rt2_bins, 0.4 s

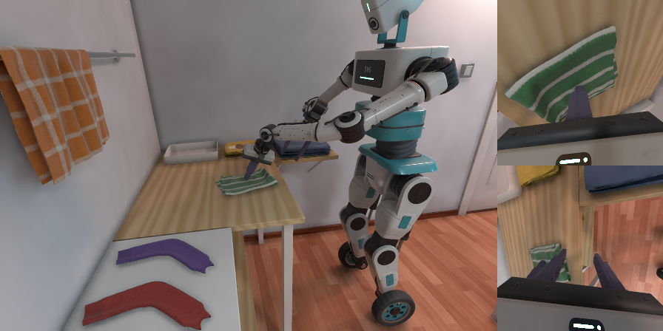R 428 -116 862, 50 -7 -87, -85 15 -50, 69. L 648 -34 811, 35 -37 -86, 93 0 38, 0. Base. Camera 735 1019 1322, -8 -91 -40, -99 12 -6

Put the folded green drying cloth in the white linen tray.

0 130 138 117 125 85 156 109 128 128 121 128 128 128 255 128 128 128
